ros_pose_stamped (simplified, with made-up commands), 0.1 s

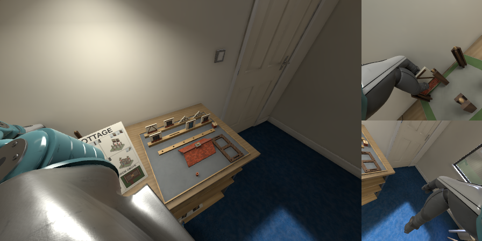R 429 -200 308, 0 0 -100, 100 0 0, 96, tips 15 -12 123, 21 106 124, 4 106 125. L -59 846 113, 4 5 -100, -44 -90 -6, 1, tips 15 -37 124, 21 -54 125, 4 -52 125. Base. Head 43 41. Camera 108 57 618, 55 51 -66, 68 -73 0
right_pose: {position: {x: 0.4286, y: -0.1997, z: 0.3085}, orientation: {x: -0.707, y: -0.707, z: 0.000, w: 0.000}}
right_gripper: {position: 0.0960}
right_thumb: {thumb_x: 0.0150, thumb_y: -0.0120, thumb_z: 0.1231}
right_index: {index_x: 0.0212, index_y: 0.1056, index_z: 0.1243}
right_middle: {middle_x: 0.0040, middle_y: 0.1063, middle_z: 0.1253}
left_pose: {position: {x: -0.0586, y: 0.8463, z: 0.1126}, orientation: {x: -0.974, y: 0.224, z: -0.015, w: 0.030}}
left_gripper: {position: 0.0009}
left_thumb: {thumb_x: 0.0154, thumb_y: -0.0371, thumb_z: 0.1240}
left_index: {index_x: 0.0208, index_y: -0.0537, index_z: 0.1253}
left_middle: {middle_x: 0.0036, middle_y: -0.0522, middle_z: 0.1247}
base: {forward: 0.0000, left: 0.0000, turn_left: 0.000}
head: {pan: 0.751, tilt: 0.722}

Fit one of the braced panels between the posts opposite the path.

left_pose: {position: {x: -0.0582, y: 0.8460, z: 0.0887}, orientation: {x: -0.974, y: 0.222, z: -0.016, w: 0.032}}
left_gripper: {position: 0.0000}
left_thumb: {thumb_x: 0.0153, thumb_y: -0.0490, thumb_z: 0.1200}
left_index: {index_x: 0.0206, index_y: -0.0465, index_z: 0.1229}
left_middle: {middle_x: 0.0043, middle_y: -0.0463, middle_z: 0.1221}
head: {pan: 0.749, tilt: 0.722}
